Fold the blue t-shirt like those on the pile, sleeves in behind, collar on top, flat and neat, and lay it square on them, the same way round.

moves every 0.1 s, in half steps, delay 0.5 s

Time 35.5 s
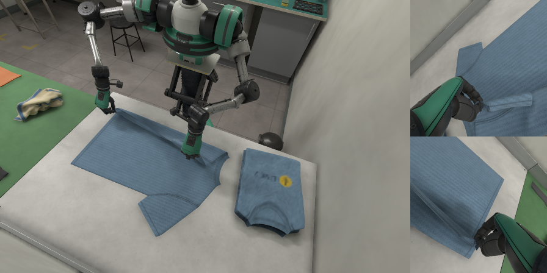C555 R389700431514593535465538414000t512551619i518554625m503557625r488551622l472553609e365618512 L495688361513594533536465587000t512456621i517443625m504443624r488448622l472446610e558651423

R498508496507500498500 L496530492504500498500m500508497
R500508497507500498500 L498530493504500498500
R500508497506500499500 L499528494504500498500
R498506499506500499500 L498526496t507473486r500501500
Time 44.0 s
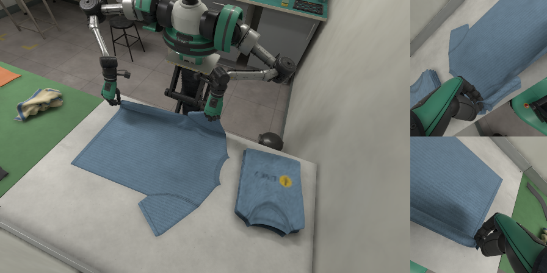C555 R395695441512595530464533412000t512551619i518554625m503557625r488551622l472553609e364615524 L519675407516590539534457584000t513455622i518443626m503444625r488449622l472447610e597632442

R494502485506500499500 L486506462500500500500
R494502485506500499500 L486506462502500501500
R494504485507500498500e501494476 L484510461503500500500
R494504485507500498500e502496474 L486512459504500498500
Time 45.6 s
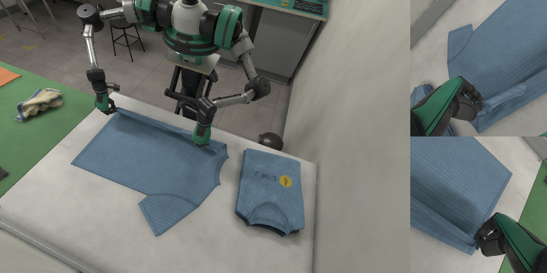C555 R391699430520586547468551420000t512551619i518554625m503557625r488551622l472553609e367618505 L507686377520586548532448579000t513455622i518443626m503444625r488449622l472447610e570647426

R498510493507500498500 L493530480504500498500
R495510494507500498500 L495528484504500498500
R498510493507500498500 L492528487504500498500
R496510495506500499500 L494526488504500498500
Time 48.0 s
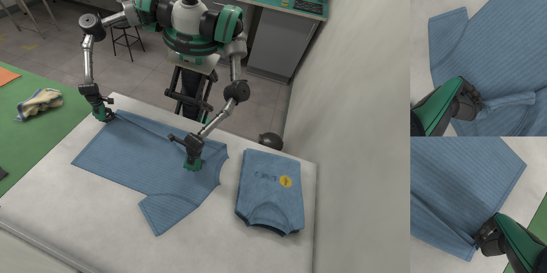C555 R388705425525576560471565430000t512551619i518554625m503557625r488551622l472553609e371622493 L500705361524576560529435571000t515455622i523444626m503444624r488449622l472447610e545646417

R496498495t500493501i501505500l501504499 L498496493t500507500i499495500m500497500l501495499
R496498495 L496498495i500499500
R498496496l500502500 L498498496t500499500
R499496494 L498498496l500499500
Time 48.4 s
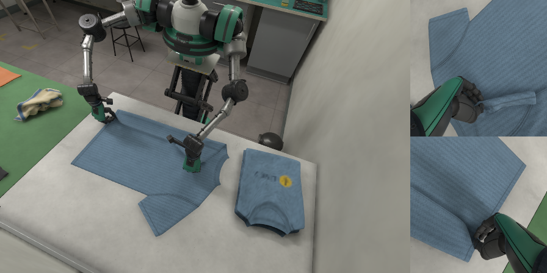C555 R388704424524576560471564429019t515531623i520564625m504567625r487566622l472568610e372622492 L500705360524576560529435571020t515469624i521435625m504433625r488436622l472433610e544645417

R498496493t500498500i500502500m500502500r500502500l500503500 L496496495t500503500i500497500m500497500r500496500l500496500
R496494489497500500500t500494500i500506500m500506500r500506500l500506500 L494494491497500500500t500506500i500495500m500494500r500494500l500494500
R494492485495500504500m500505500 L495490486494500501500i500495500m500495500
R494488481492500504500 L495486484493500502500r500497500
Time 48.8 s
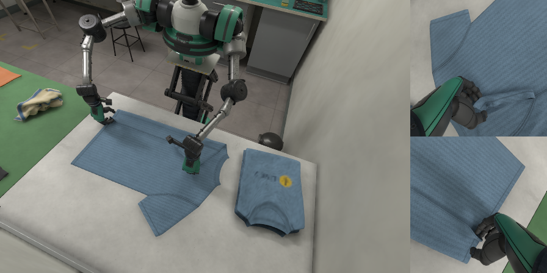C555 R387704423524576560471564429031t515524624i521569625m504570626r487570621l473571609e372622491 L499704359524576560529435571031t515476624i521430625m504430625r487431622l473428609e542644416

R496484479490500503500 L493482482490500503500
R494478478490500503500 L493478482489500504500
R492474477489500504500 L493474482489500504500
R495472476488500506500 L495472484488500506500
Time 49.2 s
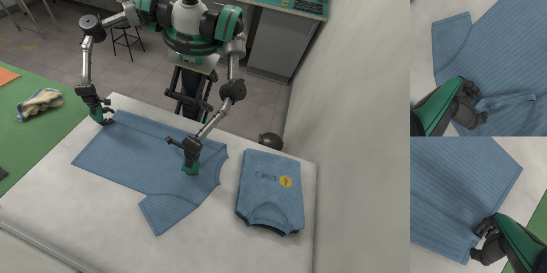C555 R386703420524578558470563428040t515520624i521574625m504575626r487575622l472577609e372622490 L498703357523578559529437572040t515481624i521426625m504425625r487425622l473423609e541643415

R497470478488500506500 L492468484486500505500
R497470478488500506500 L494468485486500505500
R497468478488500503500 L495468486489500504500
R496468479488500503500 L498468489489500504500
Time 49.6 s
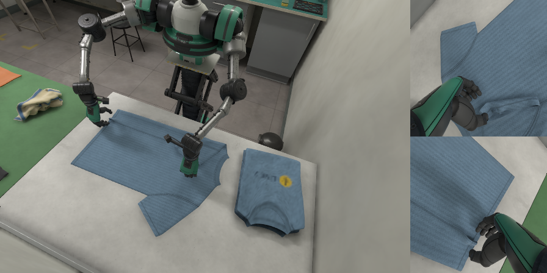C555 R385699415522582553469557424042t515518624i521575625m504575626r487576621l472578609e372620490 L497699353521582553531443576042t515482624i521425625m504425625r487424622l473422609e542642415

R496468482489500504500 L496468489489500504500
R499472484489500504500 L496470492489500504500
R499474484489500504500 L498472493489500504500
R500476487492500504500 L498478493492498504500
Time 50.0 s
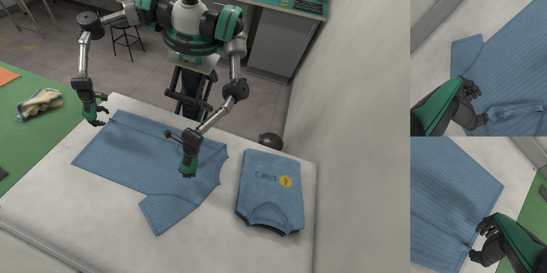C555 R384693410518587545467549419042t515518624i521575625m504575626r487576621l472578609e371618491 L495693349518587545533451581042t515482624i521425625m504425625r487424622l473422609e545641415

R500480490493500502500 L499482494495498504500
R499488494 L500488497
hold
hold
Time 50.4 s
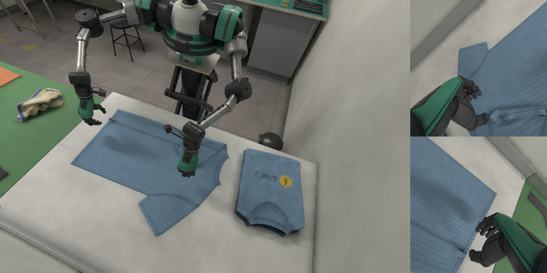C555 R383687406515591538465541416042t515518624i521575625m504575626r487576621l472578609e371616492 L494686347515591538535459584042t515482624i521425625m504425625r487424622l473422609e548641415

L500500500
L500500500498502499500
L504502508494502501500
L507504518491504506500
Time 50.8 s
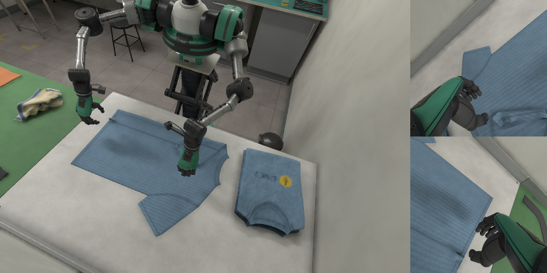C555 R383684405514593535465538414042t515518624i521575625m504575626r487576621l472578609e370615492 L494684346513592536535462586042t515482624i521425625m504425625r487424622l473422609e548641415

L510504523490506507500e548516519
L511504526487506508500e552514521
L513508530487506508500
L512510531486506509500
L513512532484508511500
L515512534482508511500
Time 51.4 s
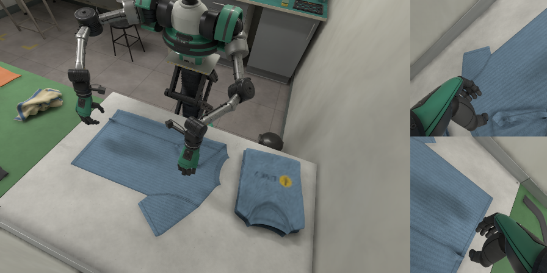C555 R383684405514593535465538414042t515518624i521575625m504575626r487576621l472578609e370615492 L495685349512595530539468587042t515482624i521425625m504425625r487424622l473422609e555643417

L515514534482508511500
L514518535482508511500
L515522534482510511500
L515526534482510511500
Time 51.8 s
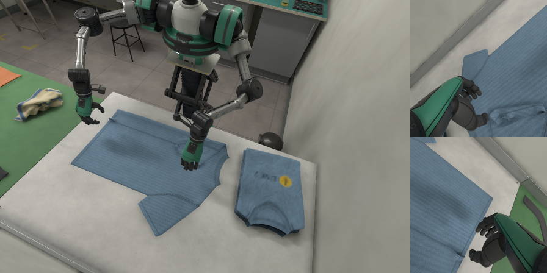C555 R383684405514593535465538414042t515518624i521575625m504575626r487576621l472578609e370615492 L497687355507598518545480587042t515482624i521425625m504425625r487424622l473422609e566647424

L513526530482508511500
L511528528482508511500
L512530524482508511500
L510534520482510511500
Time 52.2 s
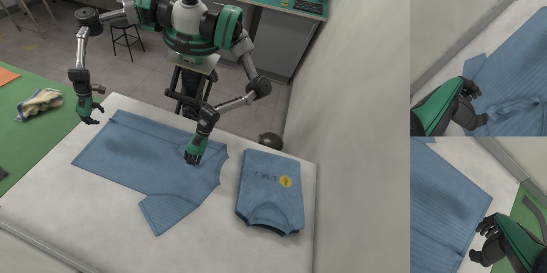C555 R383684405514593535465538414042t515518624i521575625m504575626r487576621l472578609e370615492 L499690361500600506550495586042t515482624i521425625m504425625r487424622l473422609e579648433

L508532516483508510500
L506532512484508508500
L504532505486506509500
L502528501486506509500
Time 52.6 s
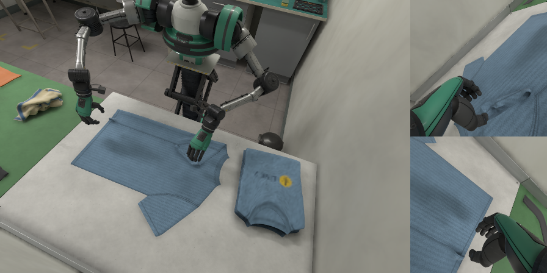C555 R383684405514593535465538414042t515518624i521575625m504575626r487576621l472578609e370615492 L502696366492599492556511582042t515482624i521425625m504425625r487424622l473422609e588647442

L497522498487506508500
L493516492491504506500
L490510487495502504500
L486504485
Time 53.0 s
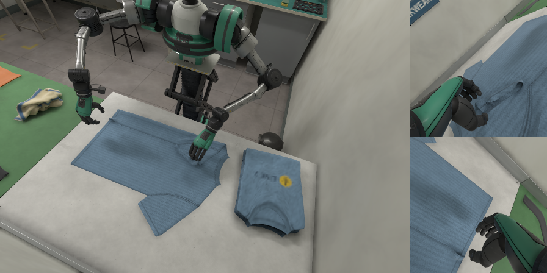C555 R383684405514593535465538414042t515518624i521575625m504575626r487576621l472578609e370615492 L503702369484597481560525576042t515482624i521425625m504425625r487424622l473422609e592648448

L485500484
L486498482
L486500482
L485500484
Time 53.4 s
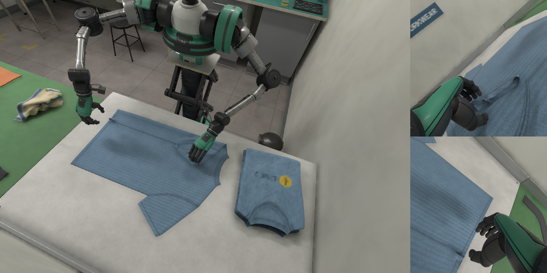C555 R383684405514593535465538414042t515518624i521575625m504575626r487576621l472578609e370615492 L502707367478594474561534572042t515482624i521425625m504425625r487424622l473422609e591651450

L485498484
L485498484
L486500482
L484500481
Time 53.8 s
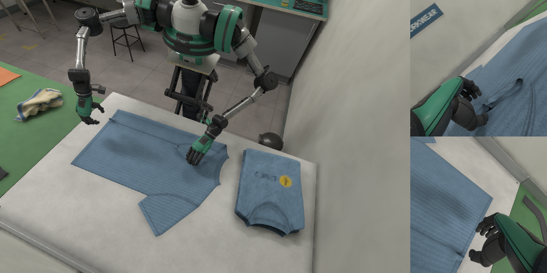C555 R383684405514593535465538414042t515518624i521575625m504575626r487576621l472578609e370615492 L499707364478594474561534571042t515482624i521425625m504425625r487424622l473422609e587653447

L486500482
L485498484
L485498484
L485500484
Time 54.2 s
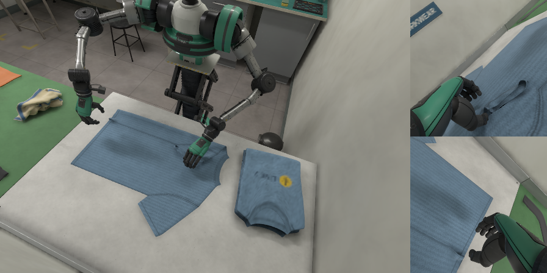C555 R383684405514593535465538414042t515518624i521575625m504575626r487576621l472578609e370615492 L495707361478594474561534571042t515482624i521425625m504425625r487424622l473422609e584654444

L486500482t500499501
L486500482
L485500484
L485500484t500499500
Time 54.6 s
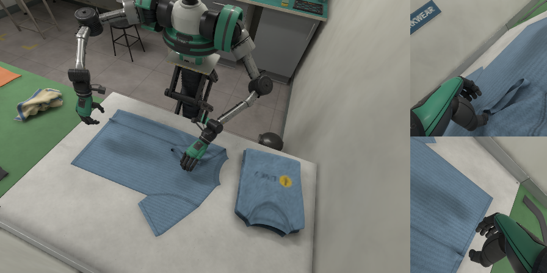C555 R383684405514593535465538414042t515518624i521575625m504575626r487576621l472578609e370615492 L492707357478594474561534572042t515482624i521425625m504425625r487424622l473422609e580655441

L486500482
L484500481
L485500484
L485498484t500499499
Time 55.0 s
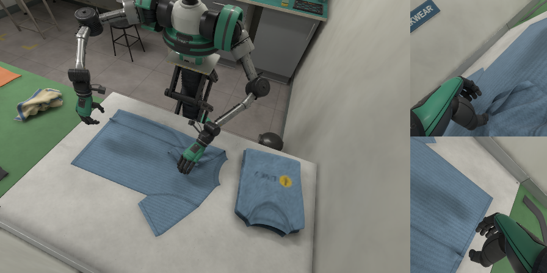C555 R383684405514593535465538414042t515518624i521575625m504575626r487576621l472578609e370615492 L489707353478594474561534572042t515482625i521425625m504425625r487424622l473422609e576656438

L485500484
L484498481t500500499
L486500482
L488498483
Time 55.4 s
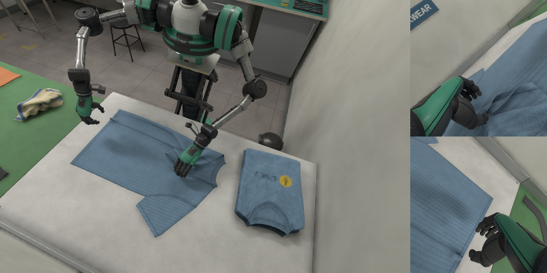C555 R383684405514593535465538414042t515518624i521575625m504575626r487576621l472578609e370615492 L486707349478594474561534572042t515482625i521425625m504425625r487424622l473422609e572657436

L492500491
hold
L500500500500502500500
hold
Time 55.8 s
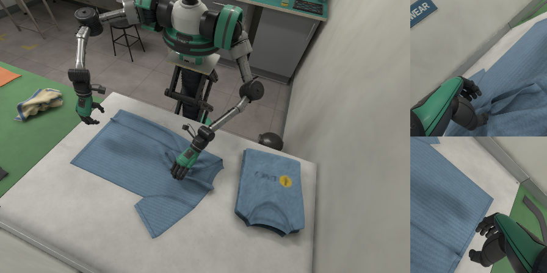C555 R383684405514593535465538414042t515518624i521575625m504575626r487576621l472578609e370615492 L482707345478594473561534572042t515482624i521425625m504425625r487424622l473422609e567657433

L500500500500500500500t501499501
hold
hold
Lt500499500
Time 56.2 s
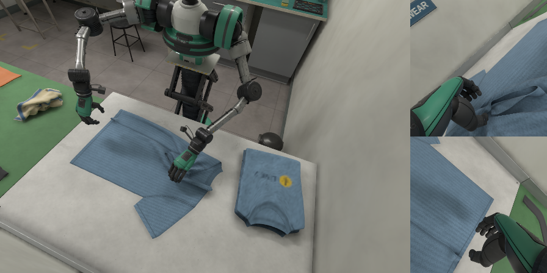C555 R383684405514593535465538414042t515518624i521575625m504575626r487576621l472578609e370615492 L481707344478594473561534571042t515482624i521425625m504425625r487424622l473422609e566657432

hold
L500496500
L502486501501498498500
L503476502504496498500
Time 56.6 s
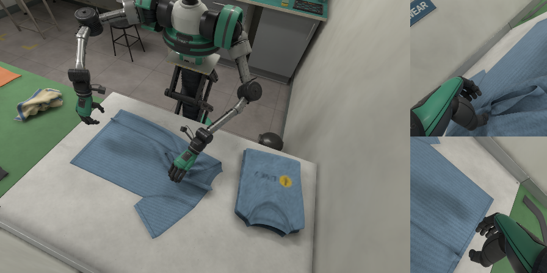C555 R383684405514593535465538414042t515518624i521575625m504575626r487576621l472578609e370615492 L481707344478594474561534571042t515481625i521425625m504425625r487424622l473422609e566657432

L505472506505494496500
L507468508505494496500t500501500
L510464510507494498500e515486496
L514462511508494496500e519482494
L518460513508492496500
L521462516508492496500
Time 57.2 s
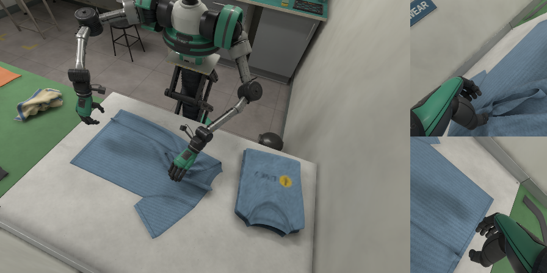C555 R383684405514593535465538414042t515518624i521575625m504575626r487576621l472578609e370615492 L482703344480595475560532574041t515481625i521425625m504425625r487424622l473422609e567656432

L524462518508492496500
L527464520509492494500
L529468522509492494500
L533470522509492494500
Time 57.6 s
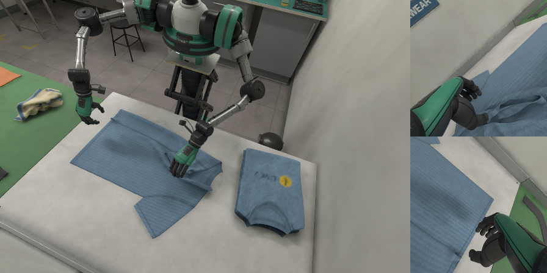C555 R383684405514593535465538414042t515518624i521575625m504575626r487576621l472578609e370615492 L485696347484596479557526578042t515482625i521425625m504425625r487424622l473422609e571653431

L536474525509492494500
L538476523509492494500
L539480522509492494500
L540484523509492494500
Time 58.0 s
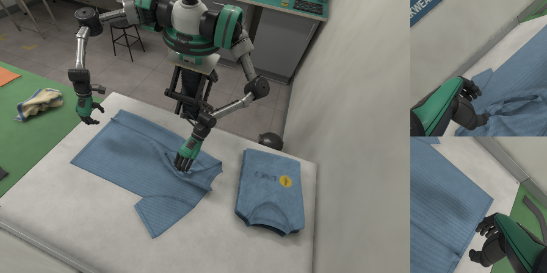C555 R383684405514593535465538414042t515518624i521575625m504575626r487576621l472578609e370615492 L490689351488598483553521582042t515482625i521425625m504425625r487424622l473422609e576650432

L540488523508492496500
L540492520508492496500
L538494519508492496500
L534496518506492495500
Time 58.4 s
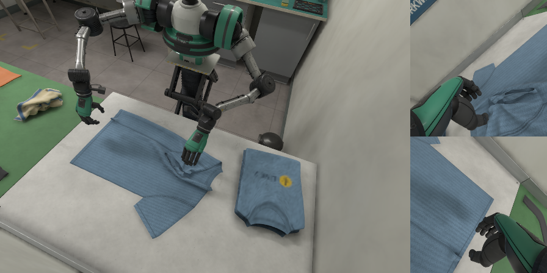C555 R383684405514593535465538414042t515518624i521575625m504575626r487576621l472578609e370615492 L499683356493599489548513587042t515482625i521425625m504425625r487424622l473422609e582646433

L532498517506494495500
L530498513508494496500
L527500510507494498500
L520500510504496498500
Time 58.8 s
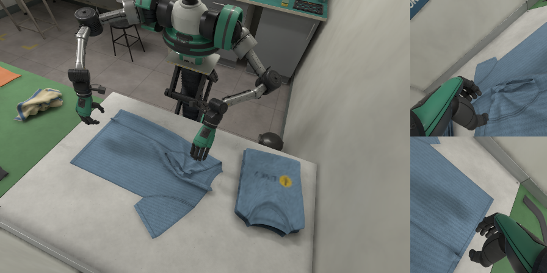C555 R383684405514593535465538414042t515518624i521575625m504575626r487576621l472578609e370615492 L506682360496600494543507590042t515482625i521425625m504425625r487424622l473422609e588641436

L511500506
L503500502
hold
hold
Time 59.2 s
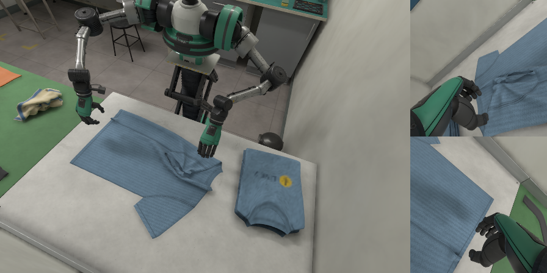C555 R383684405514593535465538414042t515518624i521575625m504575626r487576621l472578609e370615492 L513681364499600499539501592042t515482625i521425625m504425625r487424622l473422609e592637438

L501508498500502500500
L503518500500504500500
L503526500501506498500
L502530497500508500500
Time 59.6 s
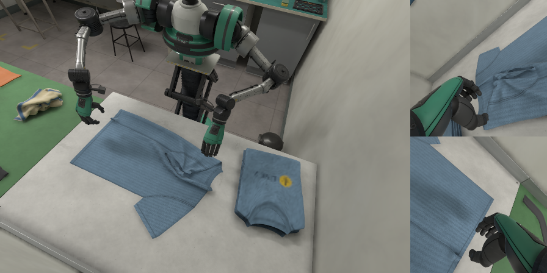C555 R383684405514593535465538414042t515518624i521575625m504575626r487576621l472578609e370615492 L515681365500600500538500593042t515482625i521425625m504425625r487424622l473422609e593636438

L502534497500510500500
L502536497500510500500
L502538497500510500500
L504538495500510500500
L504538495500510500500
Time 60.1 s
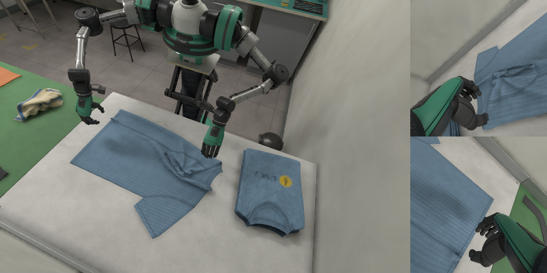C555 R383684405514593535465538414042t515518624i521575625m504575626r487576621l472578609e370615492 L516686364500600500541500591042t515482625i521425625m504425625r487424622l473422609e593637439

L502536497500510500500
L504534498500508500500
L504532498499508502500
L502528497499506502500
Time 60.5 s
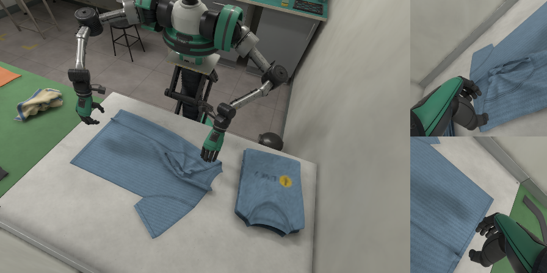C555 R383684405514593535465538414042t515518624i521575625m504575626r487576621l472578609e370615492 L516694364500600501548499588042t515482625i521425625m504425625r487424622l473422609e592639440

L501522498500506500500
L500512500
hold
hold
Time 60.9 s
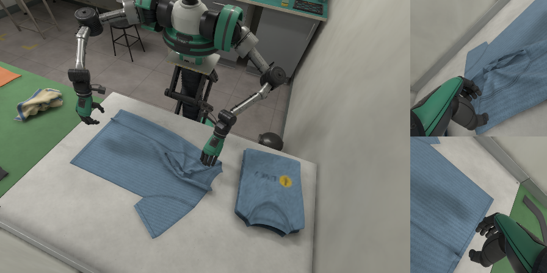C555 R383684405514593535465538414042t515518624i521575625m504575626r487576621l472578609e370615492 L517701363500600501554499584042t515482625i521425625m504425625r487424622l473422609e591641440

hold
hold
L500500500
L500502500
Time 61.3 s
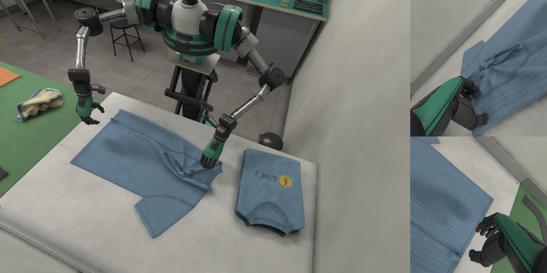C555 R383684405514593535465538414042t515518624i521575625m504575626r487576621l472578609e370615492 L517705362500600501557500582042t515482625i521425625m504425625r487424622l473422609e591642440

hold
L500502500
hold
L500502500
hold
L502502501
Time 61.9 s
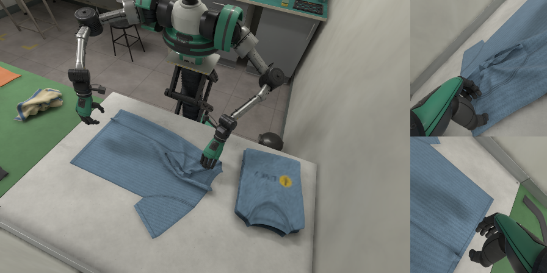C555 R383684405514593535465538414042t515518624i521575625m504575626r487576621l472578609e370615492 L517705362500600500556500583042t515482625i521425625m504425625r487424622l473422609e591642440

hold
L500502500
hold
hold
